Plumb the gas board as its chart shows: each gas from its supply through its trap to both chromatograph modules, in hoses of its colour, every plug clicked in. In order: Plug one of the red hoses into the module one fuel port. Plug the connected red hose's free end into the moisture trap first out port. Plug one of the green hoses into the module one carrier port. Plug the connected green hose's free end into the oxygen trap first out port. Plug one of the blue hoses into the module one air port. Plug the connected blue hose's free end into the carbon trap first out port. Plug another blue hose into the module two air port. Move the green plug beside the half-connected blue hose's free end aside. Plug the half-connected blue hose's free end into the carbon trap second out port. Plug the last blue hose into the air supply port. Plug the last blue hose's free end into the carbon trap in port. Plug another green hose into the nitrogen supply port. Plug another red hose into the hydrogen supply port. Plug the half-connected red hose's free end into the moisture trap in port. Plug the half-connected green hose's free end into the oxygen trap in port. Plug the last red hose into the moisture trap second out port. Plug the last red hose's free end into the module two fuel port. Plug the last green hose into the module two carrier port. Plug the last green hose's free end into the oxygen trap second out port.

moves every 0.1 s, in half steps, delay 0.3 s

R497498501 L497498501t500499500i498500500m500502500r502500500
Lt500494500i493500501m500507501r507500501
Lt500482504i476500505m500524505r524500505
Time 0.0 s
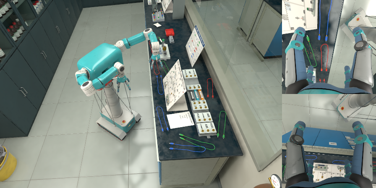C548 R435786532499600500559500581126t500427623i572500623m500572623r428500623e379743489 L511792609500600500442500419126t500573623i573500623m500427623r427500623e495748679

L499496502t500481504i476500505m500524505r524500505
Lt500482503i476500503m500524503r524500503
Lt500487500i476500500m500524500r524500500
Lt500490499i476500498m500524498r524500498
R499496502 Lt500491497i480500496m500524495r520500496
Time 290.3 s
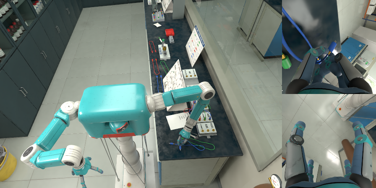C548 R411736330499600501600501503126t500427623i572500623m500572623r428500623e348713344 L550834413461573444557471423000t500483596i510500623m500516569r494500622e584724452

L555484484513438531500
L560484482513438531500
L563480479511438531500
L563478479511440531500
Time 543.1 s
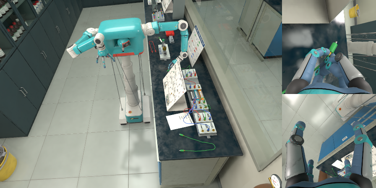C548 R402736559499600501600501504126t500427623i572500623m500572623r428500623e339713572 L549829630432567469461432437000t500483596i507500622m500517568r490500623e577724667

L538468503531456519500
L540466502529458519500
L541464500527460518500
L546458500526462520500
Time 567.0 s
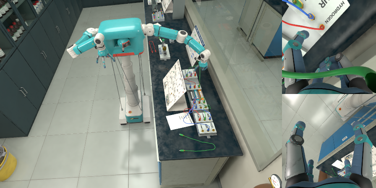C548 R402736559499600501600501504126t500427623i572500623m500572623r428500623e339714572 L624811602505599515495485599000t500483596i564500623m500517568r480500623e574745646

L501496503498502499500e490532498
L507494505502502490500e492520510
L512490507505500478500e500508522
L514486508505500472500
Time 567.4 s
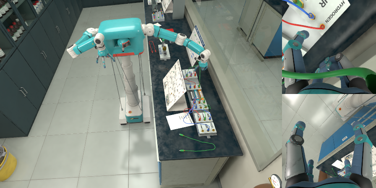C548 R402736559499600501600501504126t500427623i572500623m500572623r428500623e339714572 L625811602505599515496485599000t500482596i564500623m500517568r480500623e572751646

L516484509505500472500
L516484509505500472500
L514484508503500471500
L514482508503500471500
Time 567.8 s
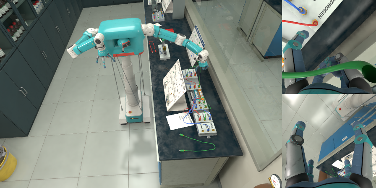C548 R402736559499600501600501504126t500427623i572500623m500572623r428500623e339714572 L629809604526594520492481598000t500482596i564500623m500517567r480500623e572752650

L514480508505500472500
L514480508505502472500
L511480509505502474500
L508484508503500484500
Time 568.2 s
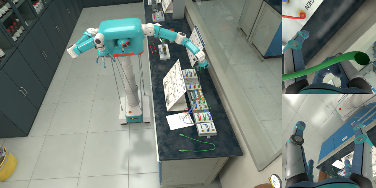C548 R402736559499600501600501504126t500427623i572500623m500572623r428500623e339714572 L632806605547585525487479597000t500482596i564500623m500517568r480500623e573751654

L502490505500500494500
hold
hold
L501496509
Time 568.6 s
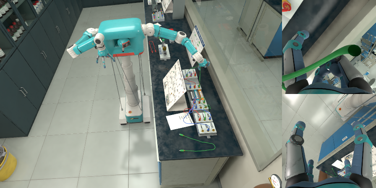C548 R402736559499600501600501504126t500427623i572500623m500572623r428500623e339714572 L634804605556578527485478596000t500482596i564500623m500517568r480500623e573750655

L502498516
L502498520
L501496518
L501496513
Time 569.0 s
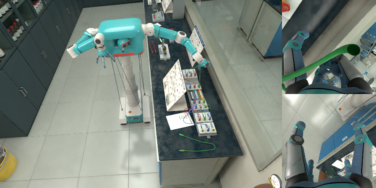C548 R402736559499600501600501504126t500427623i572500623m500572623r428500623e339714572 L634804607556578527485478596000t500483596i564500623m500517568r480500623e573750657

hold
hold
hold
hold
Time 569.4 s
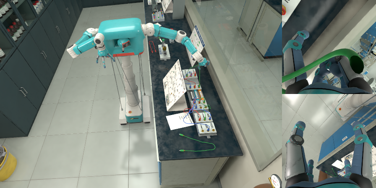C548 R402736559499600501600501504126t500427623i572500623m500572623r428500623e339714572 L634804609556578527485478596000t500482596i564500623m500517568r480500623e574749659

hold
Li485500501
Li476500502
Li476500501
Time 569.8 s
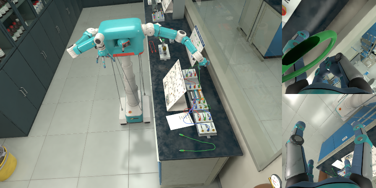C548 R402736559499600501600501504126t500427623i572500623m500572623r428500623e339714572 L634804609556579526485478597000t500482596i564500623m500517568r480500623e574749659

Li480500500
Li482500499
Li483500499
Li485500498
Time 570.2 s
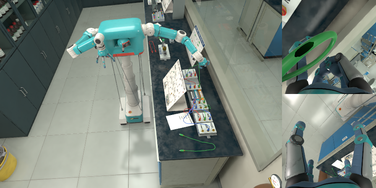C548 R402736559499600501600501504126t500427623i572500623m500572623r428500623e339714572 L634804609555579526485478597000t500482596i540500625m500517568r480500623e574749659

Li490500499
hold
hold
L504476502
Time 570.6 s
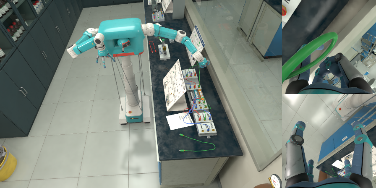C548 R402736559499600501600501504126t500427623i572500623m500572623r428500623e339714572 L634804609555579526485478597000t500483596i521500623m500517568r480500623e574749659

L507454503
L510440502504502502500
L508440501508508506500
L508448501520522515500
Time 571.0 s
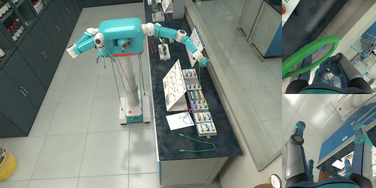C548 R402736559499600501600501504126t500427623i572500623m500572623r428500623e339714572 L635799609556579526485478597000t500482596i520500623m500517568r480500623e574747659

L507462505533534525500
L504470506540540530500
L502476505543544533500
L500478506541546537500
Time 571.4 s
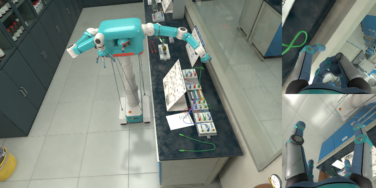C548 R402736559499600501600501504126t500427623i572500623m500572623r428500623e339714572 L637789609551581530503463593000t500482596i520500623m500517568r480500623e576739657

L498482510538546538500
L497484512535544536500
L497486512534546538500
L496490516532546542500
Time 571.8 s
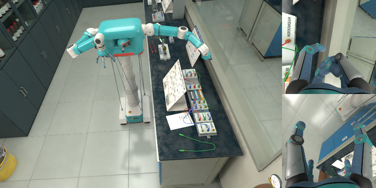C548 R402736559499600501600501504126t500427623i572500623m500572623r428500623e339714572 L636784611541582540544444570000t500483596i520500623m500517568r480500623e576735650

L491494520530544541500
L489496526528546542500
L488498529527546544500
L486502533525544543500
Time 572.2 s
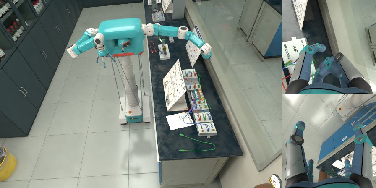C548 R402736559499600501600501504126t500427623i572500623m500572623r428500623e339714572 L635783615529582550582452531000t500482596i520500623m500517568r480500623e576733646

L486504533522540542500
L487504531517534537500
L488504529513528531500
L488504523510522524500
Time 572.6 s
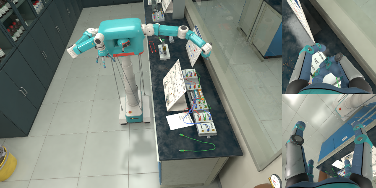C548 R402736559499600501600501504126t500427623i572500623m500572623r428500623e339714572 L632783621520580556597476498000t500483596i520500623m500517568r480500623e577731647

L490504518506516518500
L495502511502508510500
hold
hold
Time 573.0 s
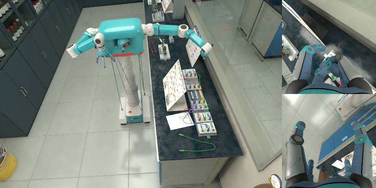C548 R402736559499600501600501504126t500427623i572500623m500572623r428500623e339714572 L629785626515579559598497480000t500482596i520500623m500517568r480500623e577730650

hold
B505500500
B514500500
B524500500
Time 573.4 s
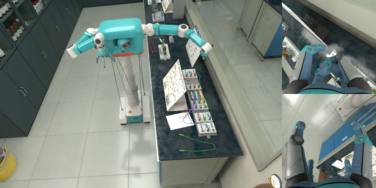C548 R402736559499600501600501504126t500427623i572500623m500572623r428500623e339714572 L629785626514579559598498479000t500482596i520500623m500517568r480500623e577730650

L500498494 B533500500
B542500500
B550500499
B556500499
